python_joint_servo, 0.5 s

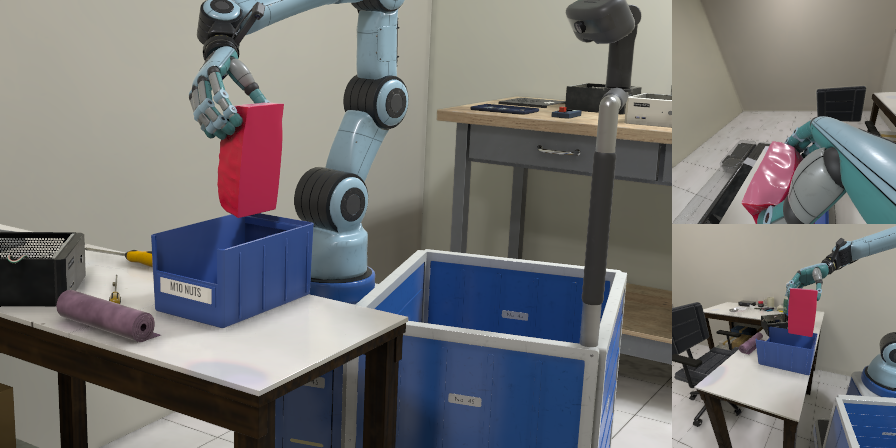R joints -64 -33 25 114 59 52 -27, 243 437 312, -67 18 -72, 23 97 3, 85, tips 19 3 149, 25 105 150, 5 106 149, -15 104 145, -33 103 130. Camera -455 1970 520, 32 -92 -23, -94 -34 2
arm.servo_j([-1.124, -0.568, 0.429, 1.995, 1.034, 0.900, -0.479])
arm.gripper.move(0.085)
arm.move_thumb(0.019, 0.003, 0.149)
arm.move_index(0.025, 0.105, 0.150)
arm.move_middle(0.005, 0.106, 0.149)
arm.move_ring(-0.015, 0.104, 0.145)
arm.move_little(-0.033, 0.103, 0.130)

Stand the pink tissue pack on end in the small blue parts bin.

arm.servo_j([-1.115, -0.572, 0.448, 2.018, 1.057, 0.887, -0.487])
arm.gripper.move(0.071)
arm.move_thumb(0.018, 0.013, 0.149)
arm.move_index(0.025, 0.100, 0.150)
arm.move_middle(0.005, 0.104, 0.149)
arm.move_ring(-0.015, 0.102, 0.145)
arm.move_little(-0.033, 0.104, 0.130)
